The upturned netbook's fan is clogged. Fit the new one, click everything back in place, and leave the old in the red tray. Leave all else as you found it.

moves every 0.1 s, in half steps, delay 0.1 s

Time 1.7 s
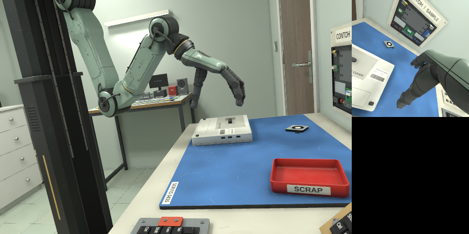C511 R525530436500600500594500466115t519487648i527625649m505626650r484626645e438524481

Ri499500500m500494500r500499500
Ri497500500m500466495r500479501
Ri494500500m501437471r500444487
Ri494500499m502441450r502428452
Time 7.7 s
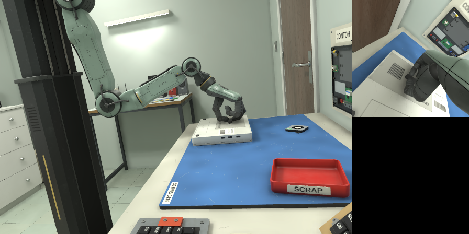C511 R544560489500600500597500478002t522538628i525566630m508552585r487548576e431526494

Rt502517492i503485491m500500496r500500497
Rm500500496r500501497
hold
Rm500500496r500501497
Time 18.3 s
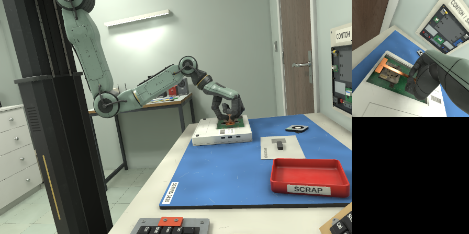C511 R543558487503600498594496466000t522544628i525566630m508553583r486549574e428526495

R537460502
R569466501
R596486502500502500500
R607502501
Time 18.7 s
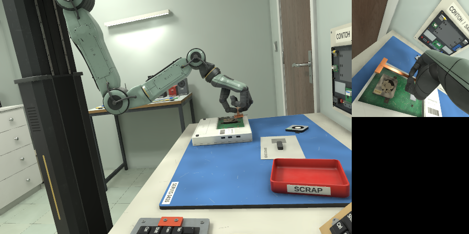C511 R557552487503600498594496466000t522544628i525566630m508553583r486549574e444523495

R604516502
R585540502
R563560501
R534560500
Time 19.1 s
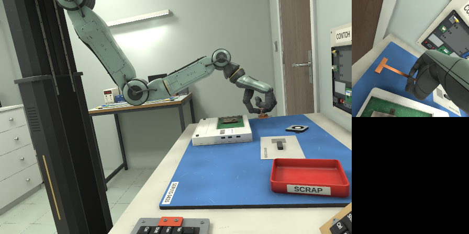C511 R576560487502600499594497465000t522544628i525566630m508553583r486549574e460517495

R510546501
R497528501
R496514501
hold
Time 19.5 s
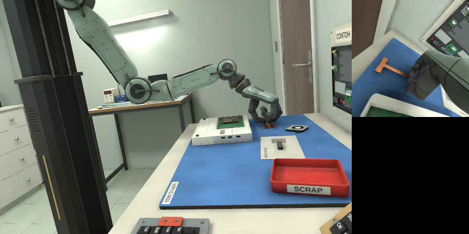C511 R578566487504600498594496465000t522544628i525566630m508553583r486549574e460517495

hold
Ri500498499
R498504499t500500501i500500501
Rt500499500i500501500
hold
Rt500498500i500502500
Rt500498500
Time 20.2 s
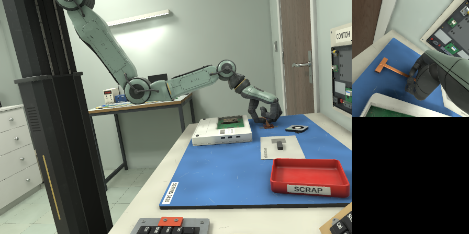C511 R578567487504600498594496465000t522544628i525566630m508553583r486549574e460517495

Rt500494500i499506500
Ri498508500m500500503r500499503
Rt500497501i499506500r500499504
Ri500502500m500500503r500499504
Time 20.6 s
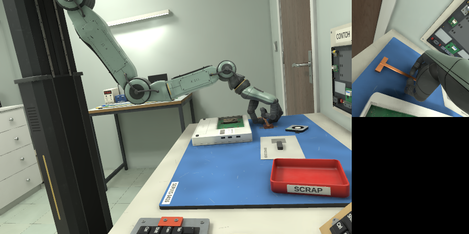C511 R577567487504600498594496465006t522538628i524574631m508553585r487549575e460517495

R500488500m500500503r500500503
R500466500i500499500
R492446504m500500502
R478430510
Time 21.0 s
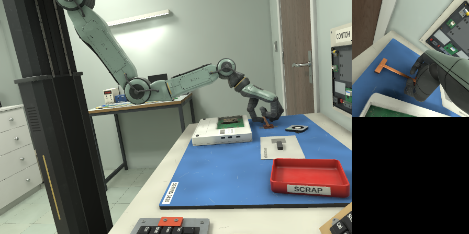C511 R577562487504600498594496465006t522538629i524574631m508552588r487548579e459517495

R461438517m500500501
R451462522
R457484517
R479496508
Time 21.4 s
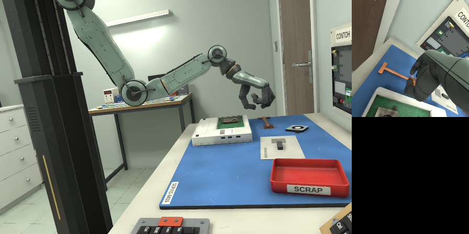C511 R570551490504600498594495465006t522538629i524574631m508552589r486548579e455519496

hold
R502502501
hold
hold
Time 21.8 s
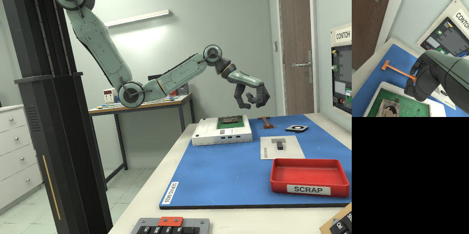C511 R567551491504600498594496465006t522538629i524574631m508552589r486548579e453520496

hold
Rt501497505i499505507m500500505
R500500500t501483516i497521517m499505525
Rt500466519i503537518m498529549
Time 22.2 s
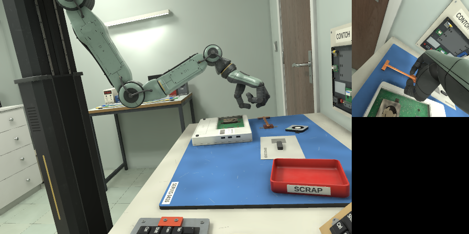C511 R567551492504600498594496465007t522537630i523576633m508552591r486548579e453520496

Rt497457512i506537510m499556552
Rt499467503i507526501m502565531
Rt498483498i505512498m502540508
Ri503505499m502520500
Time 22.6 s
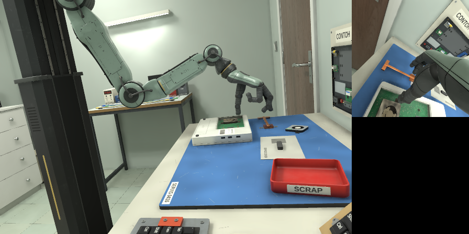C511 R567551492504600498594496465109t521490648i528622650m507614651r486548579e453520496

Rm500507499
R497500501t500505501i501497501m500498500
R480500510500498500500t500509502i500494501m500492500
R455500523501494503500t500511501i500492500m500490500
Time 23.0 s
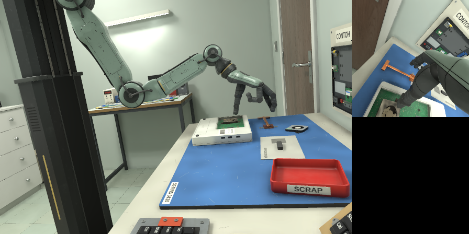C511 R567551492504600498594496465115t520488648i531623650m508624650r486548579e453520496

R432500535501490504500t500511500i500492499m500490500
R417500541501488504500t500510500m500490500
R428502535503490505500t499510500i500495499m500489500
R452504524503494505500t500510500i500493500m500489500
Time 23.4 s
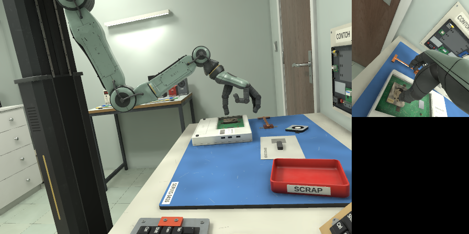C511 R551551500501600499596498473086t520504649i530611650m508608650r486548579e439524497

R476504515501496503500t500510500i500491500m500489500
R489506507t500510500i500490500m500489500
Rt500509500i500489500m500495500
R498502499t500502500i500490500m500495500
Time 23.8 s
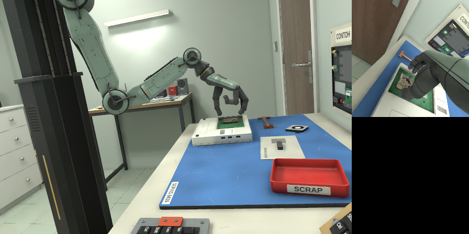C511 R546552503500600500597500475061t520517649i530599650m508594650r486548579e435525497

Rt500502500i500496500
Rt500499500m500499500
Ri500499500m500499500
R501508498t500502500i500498500
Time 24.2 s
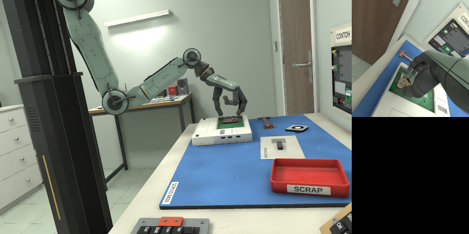C511 R546552503500600500597500475054t520519649i530593650m508591650r486548579e435525497

R501518498t500506499i500497499m500497499
R500522500t500501500i500499500m501500500
R500518500t500501500m500501500
R500512500t500499500
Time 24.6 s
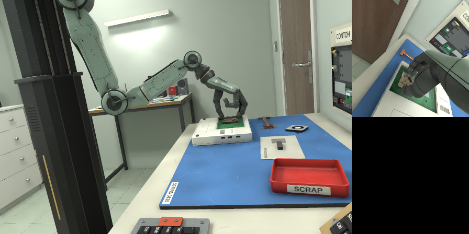C511 R546556502500600500597500475050t520522649i530591650m508590650r486548579e434525497

R500506500
hold
hold
R500500500t500501500i500499500m500499500
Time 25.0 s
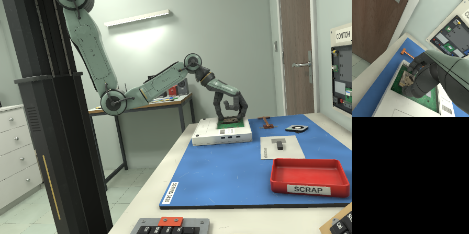C511 R546557502500600500597500475050t520521649i530591650m508591650r486548579e434525497

Rt500505500i500495500m500496500
Ri500495500m500495500
Rt500504500i500494500m500495500
Rt500504500i500494500m500501500
Rt500504500i500494500
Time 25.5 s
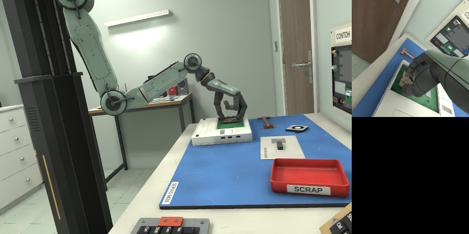C511 R546557502500600500597500475040t520526649i530584650m508586650r486548579e434525497

Rt500504500i500494500
Rt500504500i500494500
Rt500504500i500499500
Rt500505499i500496499m500497500
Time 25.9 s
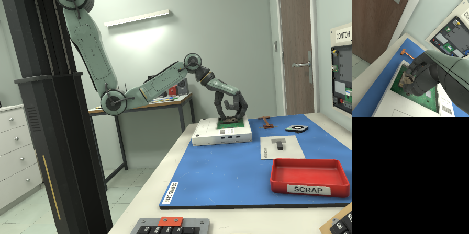C511 R546557502500600500597500475037t520529649i531581651m508589650r486548579e434525497

Rt501511498i499493498m500494499r500500497
Rt501518496i499489497m500492498
Rr500500496
Rt502518495r500500497
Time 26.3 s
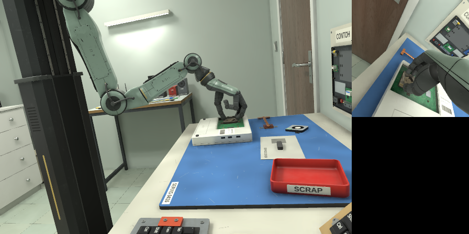C511 R546557502500600500597500475035t519529649i531581651m508586650r487549576e434525497

Rr500500497
Rr500501497
hold
Rr500501497
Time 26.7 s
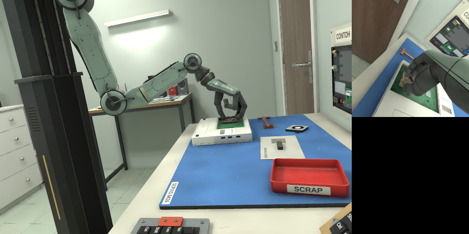C511 R546557502500600500597500475035t519529649i531581651m508586650r486549572e434525497

R500500500
R500496500r500501497
R500490500
R500484500
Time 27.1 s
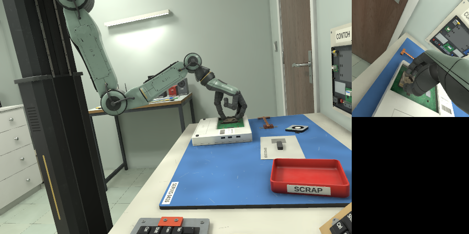C511 R546556502500600500597500475035t519529649i531581651m508586650r486551569e434525497

R500476500r500501499
R501472498
R503478478
R505488451
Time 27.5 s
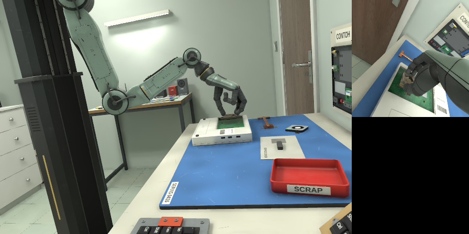C511 R546551502500600500597500475035t518530649i531581651m508587650r486551568e436525497

R506496422
R509498400
R510500392
R510500392
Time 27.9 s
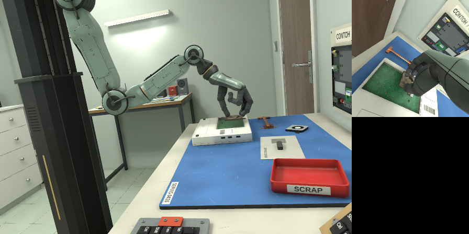C511 R548550483500600500597500475035t518530649i531581651m508587650r486551568e437525494

R512500392
R512500392
R510498392
R510500392
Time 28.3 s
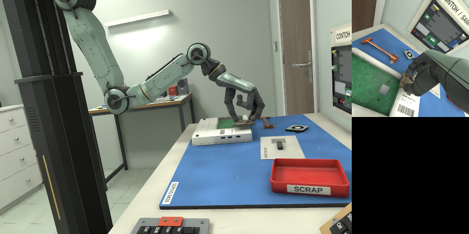C511 R550550456500600501597500475035t518530649i531581651m508587650r486551568e444523485

R510500392
R510498392
R510498392498500499500
R510500392
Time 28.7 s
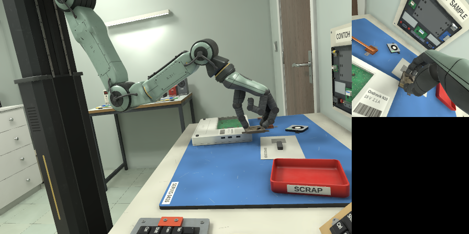C511 R552550435500600501597500475035t518530649i531581651m508587650r486551568e449520478

R510500392
R512498392
R511498394
R509498394
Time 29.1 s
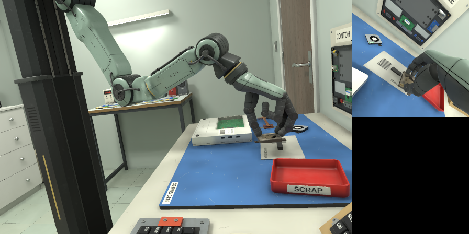C511 R555550408500600501597500475035t518530649i531581651m508587650r486551568e459512462

R510498392
R510500392
R510500398
R510498404
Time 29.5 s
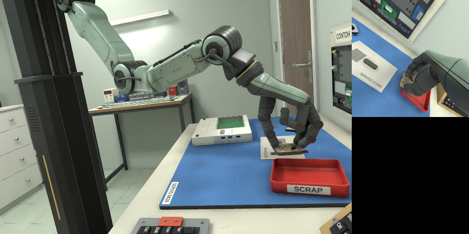C511 R557550384500600501597501475035t518530649i531581651m508587650r486551568e466500447

R508502418
R507510439
R505512464
R504506487
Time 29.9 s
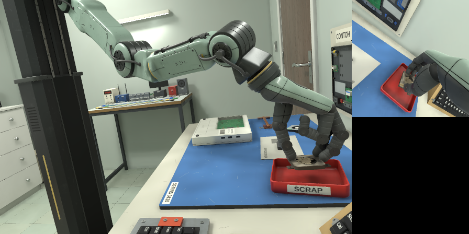C511 R558552370500600501597500475035t518530649i531581651m508587650r486551568e469491437

hold
hold
hold
R500500500
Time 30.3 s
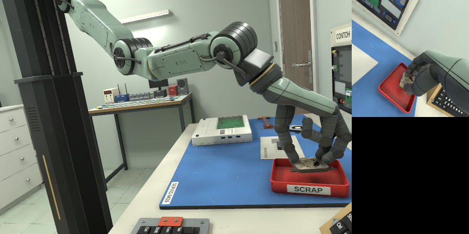C511 R558552370500600500597500475035t518530649i531581651m508587650r486551568e470489436

R499500502
R496502507
R492506512
R493518508
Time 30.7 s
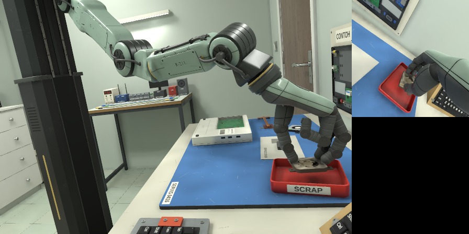C511 R558553370500600500597500475035t518530649i531581651m508587650r486551568e470490437

R499526502
R500528500
R500524500
R500516500
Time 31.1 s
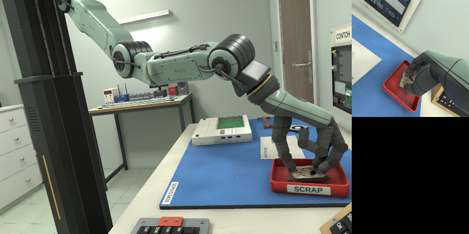C511 R557559371500600500597500475035t518530649i531581651m508587650r486551568e469491437

R500508500
hold
hold
hold
Rt503515497i499491498
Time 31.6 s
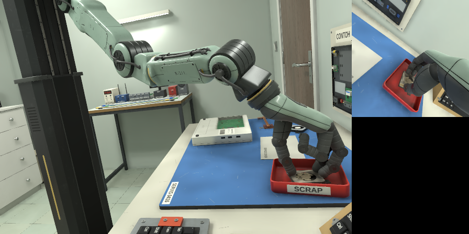C511 R557560371500600500597500475035t518530649i531581651m508587650r486551568e469490437

Rt502506499i499498499m500497499r500498505
Rt502497500i499506499m500502500r500499506
Rt501493500i500509499m500503500r500497509
Rt500492500i500509500m500503500r500498508
Rt500495500i500504500r500499505
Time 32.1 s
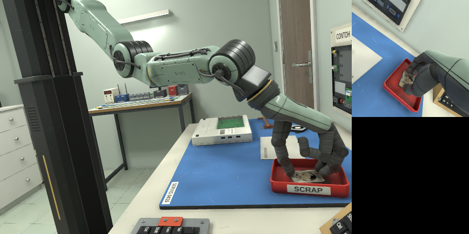C511 R557560371500600500597500475044t519525649i531587650m508589650r487548576e469491437

hold
hold
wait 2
R500474500t500499500i500501500m500501500
R501448503
